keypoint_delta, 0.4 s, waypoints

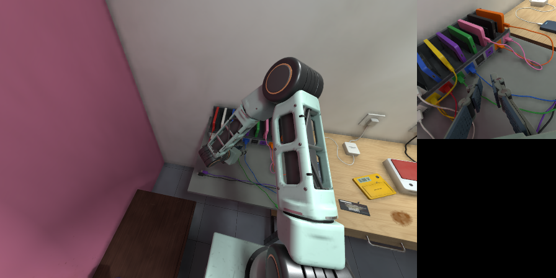R 169 667 506, 58 59 55, 69 -1 -72, 21. Base. Camera 786, 0 76 65, 100 0 0

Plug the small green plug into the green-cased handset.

R509498470559498438529497420
